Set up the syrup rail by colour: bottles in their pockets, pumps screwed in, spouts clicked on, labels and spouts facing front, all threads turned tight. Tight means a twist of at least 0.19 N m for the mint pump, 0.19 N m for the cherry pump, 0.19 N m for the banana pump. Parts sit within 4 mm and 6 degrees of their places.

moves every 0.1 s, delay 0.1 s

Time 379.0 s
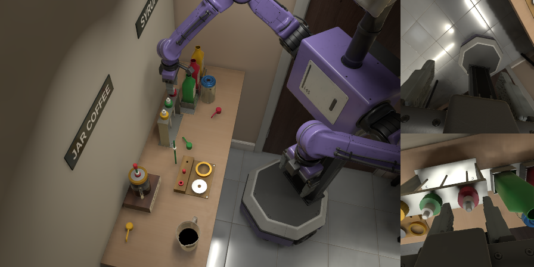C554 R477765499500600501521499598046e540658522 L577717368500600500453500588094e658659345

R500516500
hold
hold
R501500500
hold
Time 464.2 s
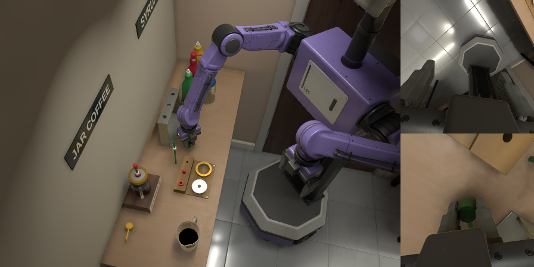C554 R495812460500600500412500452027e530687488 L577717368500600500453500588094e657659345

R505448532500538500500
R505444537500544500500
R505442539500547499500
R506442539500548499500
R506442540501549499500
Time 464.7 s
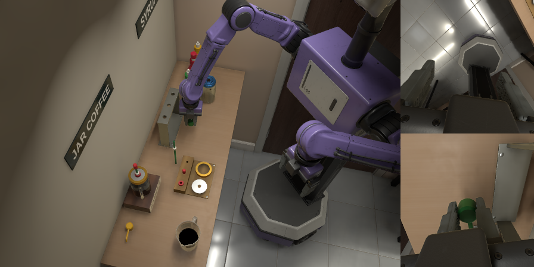C554 R497788475499600499401499513027e537665495 L577717368500600500453500588094e657659345

R506442540501549499500
R505442540500548499500e538462509
R505443541500548499500
R503448545500548499500
R499455549500549499500
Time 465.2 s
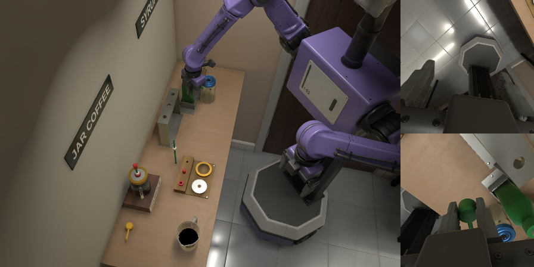C554 R500762493499600500437500577027e553646501 L577717368500600500453500588094e657659345

R493468554500549499500
R487481557501548499500
R485493553501544499500
R486501545501538500500
R490507531500528500500
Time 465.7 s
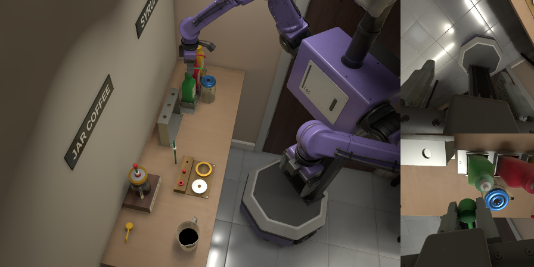C554 R495751517500600500505500600027e559641504 L577717368500600500453500588094e658659345

R495510519500519501500
R498507508
hold
R500500500501500500500
hold
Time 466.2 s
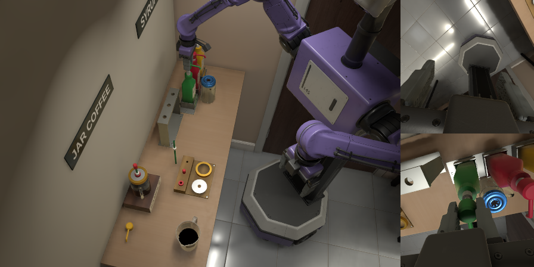C554 R493754524500600500528500596027e555644506 L577717368500600500453500588094e658659345

hold
R500504500
R500507500499501500500
R500511500
R500512500
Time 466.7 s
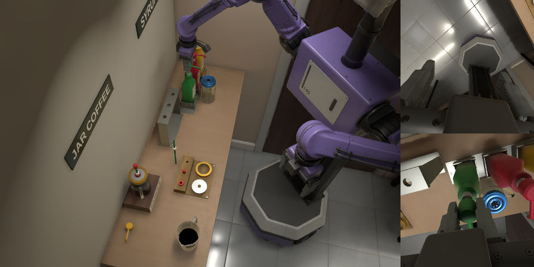C554 R493755524500600500528500596027e554645505 L577717368500600500453500588094e657659345

R500512500
R500510500
R500507500
hold
hold
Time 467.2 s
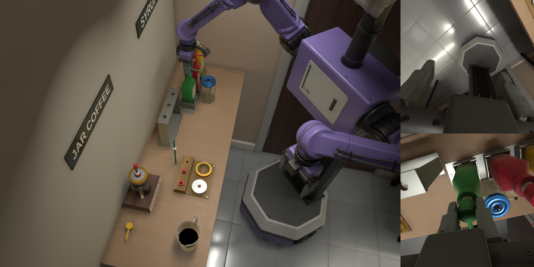C554 R493760524500600500529500596027e551646506 L577717368500600500453500588094e657659345

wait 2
R500506500
R500510500
R501513500
R500515500
hold
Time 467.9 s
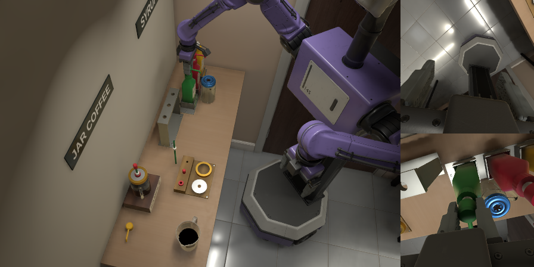C554 R493760524499600500528500596027e551647506 L578717368500600500453500588094e657659345

R500515500500500499500
hold
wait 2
R500508500
R500502500
R500499500500496499500
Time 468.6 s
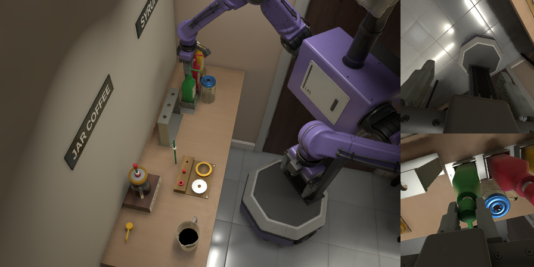C554 R493760524499600500528500596027e551647506 L578717368500600500453500588094e657659345

R500496500500493499500
R501496500500493500500
hold
hold
hold
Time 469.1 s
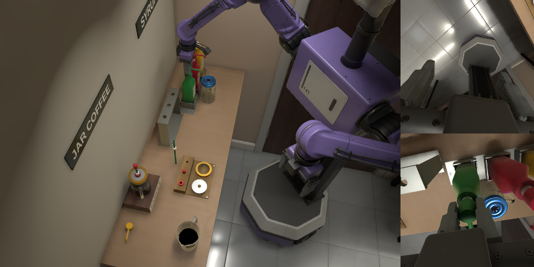C554 R493759524500600500521500598027e552646507 L577717368500600500453500588094e658659345

hold
R500500500
R500501500
R501501500
R501500500500500500524
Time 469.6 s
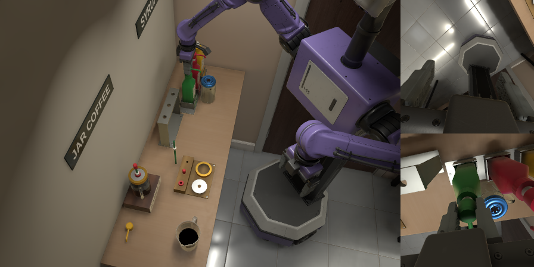C554 R493760524500600500521500598027e552646507 L577717368500600500453500588094e658659345

hold
hold
hold
R500490499500504500500
R501479496500508500500
R502467492500514500500
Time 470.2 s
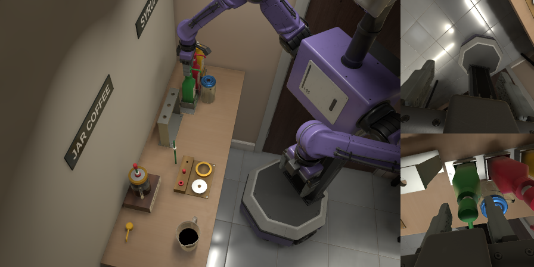C554 R493759524500600500523500597051e552646507 L577717368500600500453500588094e657659345

R504463487500518500500
R506470482500521500500
R507483477500522500500
R508502470500523500500
R509517463499523499500e503507468
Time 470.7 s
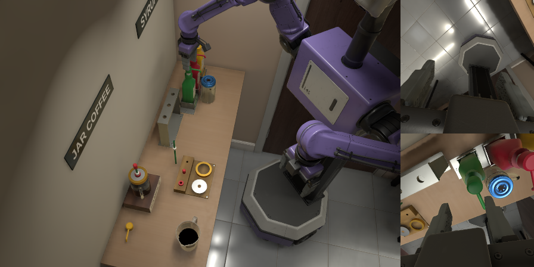C554 R495746518499600500549500587051e561641499 L577717368500600500453500588094e657659345

R510524461499523499500e500510468
R510523463500522500500
R509516470500518500500
R507509478500513500500
R504503488499507500500
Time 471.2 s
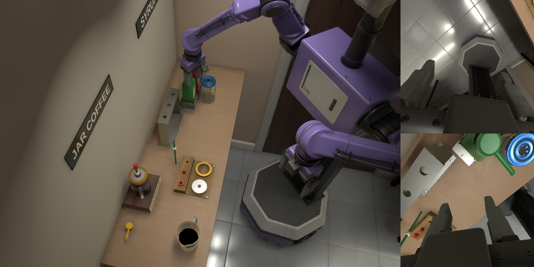C554 R500754501500600501576500566051e562645485 L577717368500600500453500588094e657659345

hold
hold
hold
hold
B500500501
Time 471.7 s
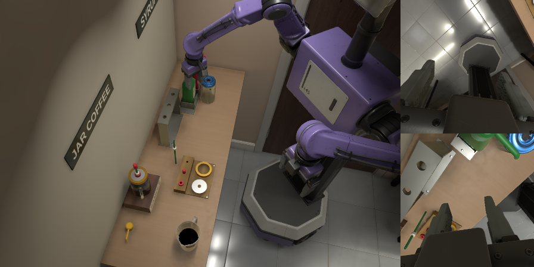C554 R501755498500600500580500561051e563645483 L577717368500600500453500588094e657659345

B503500506
B508500517
B515500530
R498501497 L499501497 B520501543
B525501554
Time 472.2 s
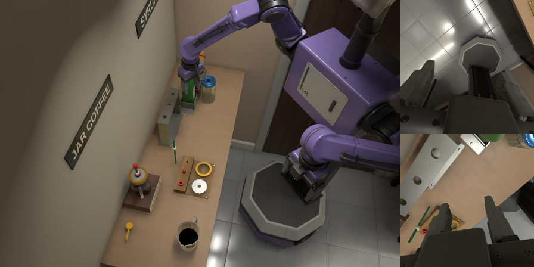C554 R496755489500600499576501565051e559645479 L580717363500600500448500586094e660659344

R499500496 B530502562
B534502569
L501500500 B536502575
B537503579
R501500499 B539503581
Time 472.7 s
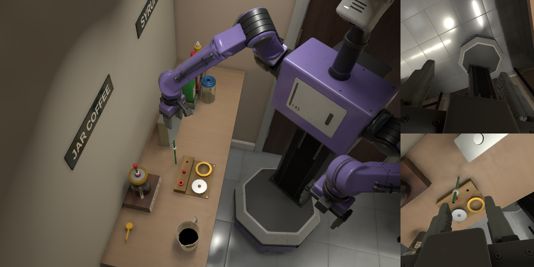C554 R480755442500600500558500582051e546645450 L592717341500600500429500570094e675660343

B539503580
B537503576
B535503573
B532502566
B528502557
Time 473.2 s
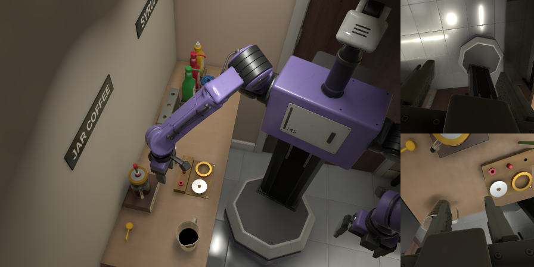C554 R478755386500600500533500595051e538645412 L613717321500600500412500548094e692660346

R500500502 B523501548
B518501537
B512501525
R499499503 L499499502 B506501513
L498499502
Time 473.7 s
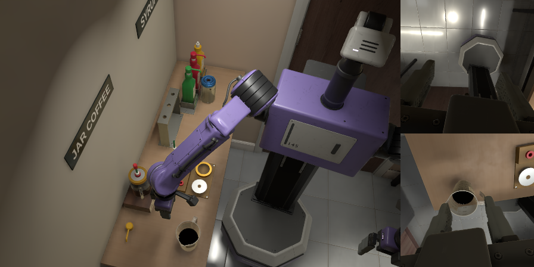C554 R482755359500600500519500598051e539645390 L626718313500600500406500535094e702660349

hold
R499500502
hold
hold
hold
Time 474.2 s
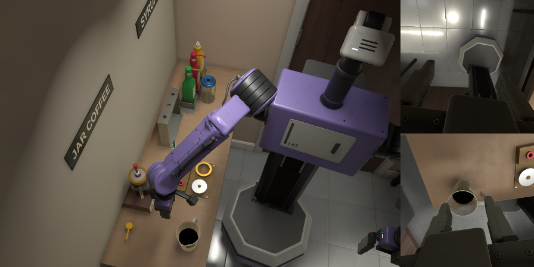C554 R482755360500600500519500598051e538645390 L625717314500600500406500535094e701659349

hold
hold
R496497501500504500500 B500500500
R490497500500509500500
R479506500500518500500
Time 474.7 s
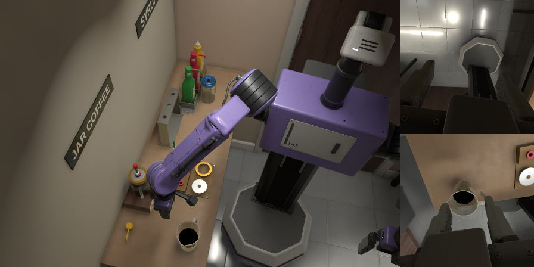C554 R481754360500600500521500598051e538645390 L625717314500600500406500535094e701659349

R468520501500525501500
R456536502502531503500
R450548503504533506500
R448556505506533508500
R450559505507533510500
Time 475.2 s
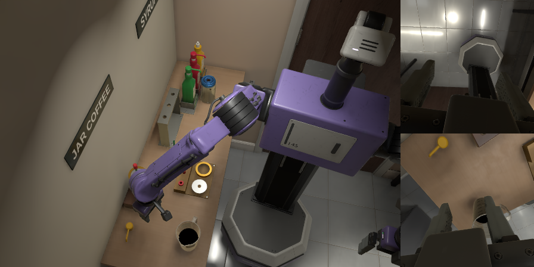C554 R464767360497600504560499580051e528655381 L625717314500600500406500535094e701659349

R453560506508533509500
R456560506508533507500
R462555506506532505500
R469549505503530503500
R479538503501524502500
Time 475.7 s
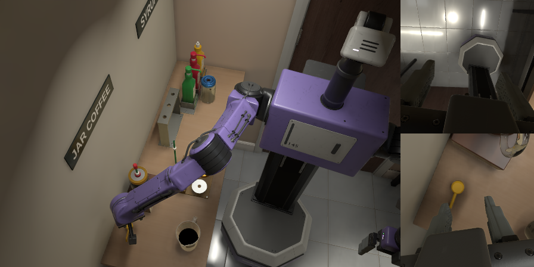C554 R445793363493598519591499540051e514685371 L625717313500600500406500535094e702659349

R488528501500517501500
R495515500499509501500
hold
hold
hold
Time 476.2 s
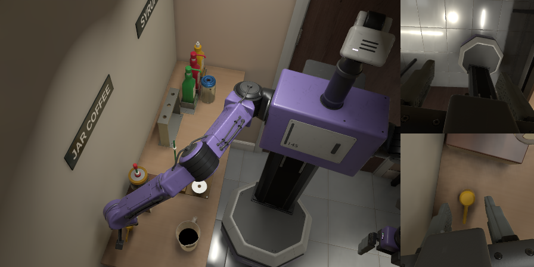C554 R440803363496598520598500521051e506699372 L625717313500600500406500535094e701659349

R500500500500500500500
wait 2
R500507500
R499514500500499500500
R499522500e498520501 Le500500500
R499525500
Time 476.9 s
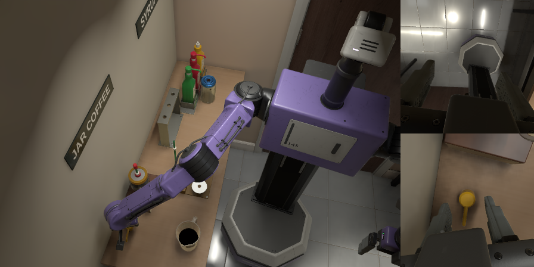C554 R440806363496598520598500521051e506700373 L626717313500600500406500535094e701659349

R500524500
R500520500
R500513500
hold
R500502500
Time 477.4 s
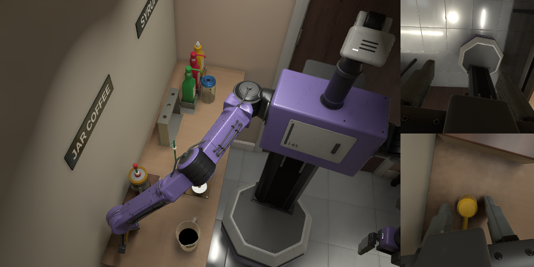C554 R440815363496598520598500522051e504709374 L625717313500600500406500535094e701659349

hold
R500500500500500500460
R500500500500500500460
R500500500500500500467
hold
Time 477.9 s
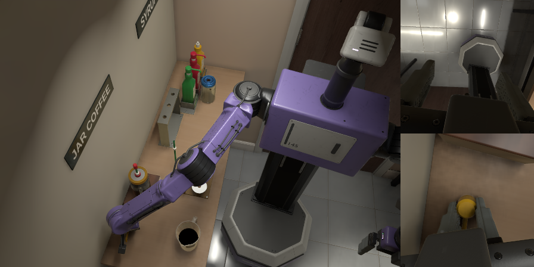C554 R440815363495598520598500522027e504709374 L625717313500600500406500535094e701659349

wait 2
R503491500500498500500
R507480500500495500500
R515464498500491500500
R522453497500488500500
R529445497500485500500
R532441497501484500500e540444492
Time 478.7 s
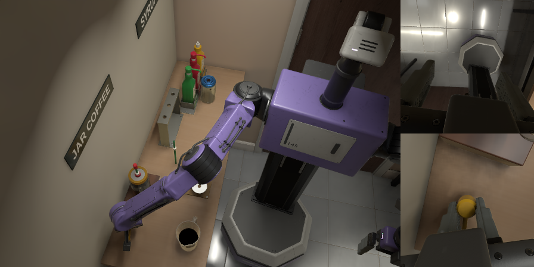C554 R444805363493598519595500531027e510697370 L625717313500600500406500535094e701659349

R534440497501483499500e544445497
R535439497501483499500
R536440498501483499500
R538442499501483500500e539446519
R539444499501483500500e534444529
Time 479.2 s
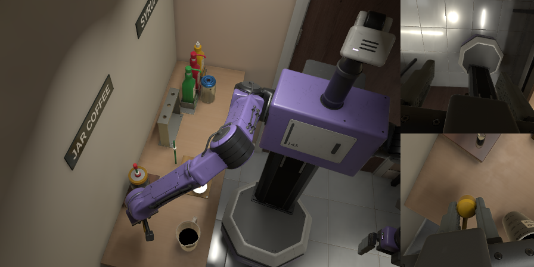C554 R459778361488598517584501555027e529672370 L625717313500600500406500535094e701659349

R539446499501483499500e528445537
R535453499501483499500e522453538
R530461499501484499500e516461537
R524473499500488499500e510472530
R518482498500492499500e509482521
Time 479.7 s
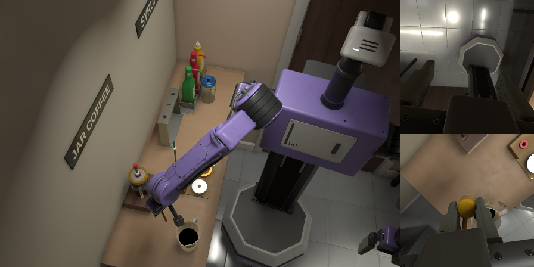C554 R476755361484598514566501575027e542649385 L626717314500600500406500535094e701659349

R511491499e506492510
Re503497504
hold
hold
hold
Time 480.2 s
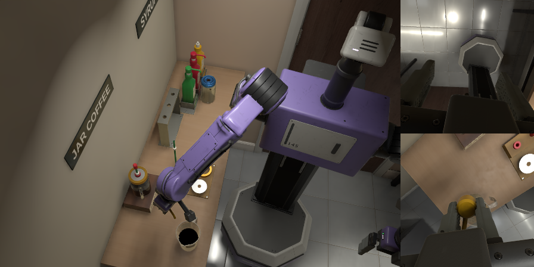C554 R481750361484598513561500579027e544644390 L626717313500600500406500535094e701659349

B500500499
B497500494
B492500483
B486500470
L499499503 B480501458
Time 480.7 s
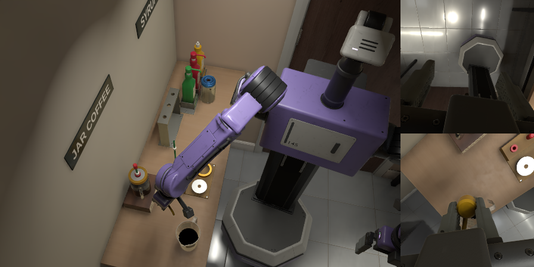C554 R479751366484598513563500577027e544645393 L623718314500600500407500538094e700659349

R499499504 B475501448
L499499503 B471502439
B468502432
L500500500 B465502426
R500500501 B463502423
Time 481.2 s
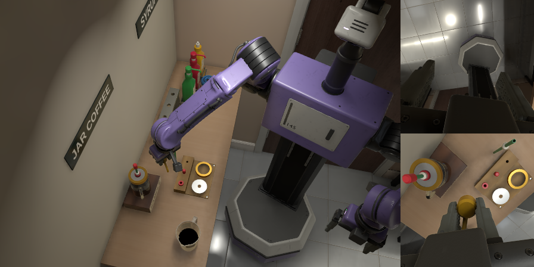C554 R475750409487598516578500562027e544644418 L604717327500600500417500556094e688659344

B462503420
B462503419
L500499501 B463503423
B465502428
B469502434
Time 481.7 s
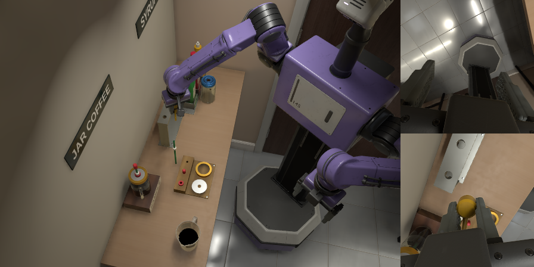C554 R484751465493598519593500537027e553644455 L585717351500600500437500578094e670659342

R501499498 B473502441
L500501498 B477501451
R499500498 B482501463
L501500498 B488501474
B494501485
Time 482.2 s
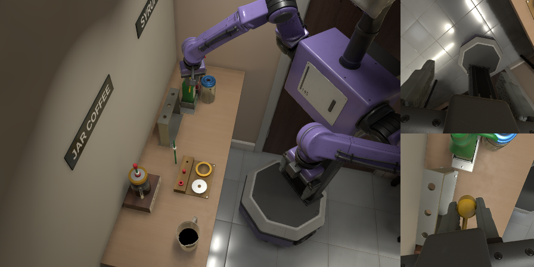C554 R498750498496598520598500520027e565644477 L577717367500600500452500588094e658659344

R499500497
hold
hold
hold
R501500501 L501500501
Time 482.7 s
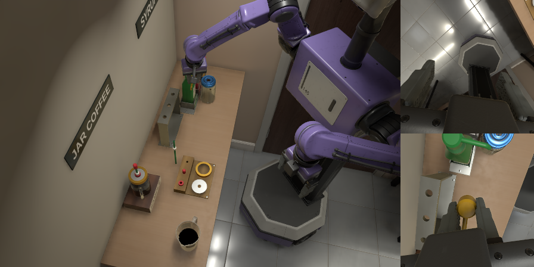C554 R499750499496598520598500519027e567644479 L576717368500600500453500588094e657659344

hold
hold
hold
R499494505500496500500
R499488513500491500500
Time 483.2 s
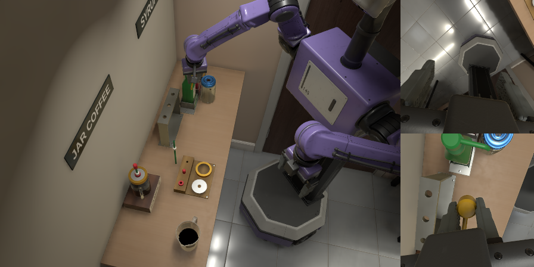C554 R500750500496598520598500519027e567644480 L576717368500600500453500588094e656659344

R497484529500482500500
R497486544500475500500
R496489558500469500500
R496491565500466500500
R498493569500465500500
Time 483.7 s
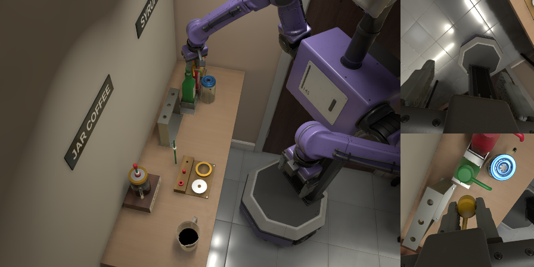C554 R498744517490598517586500551027e568639492 L576717368500600500453500588094e656659344

R501494570501464501500
R506498570501464501500e508497558
R510503569501464501500e506501548
R512510567500465501500e500506538
R513515563500465501500e495509534
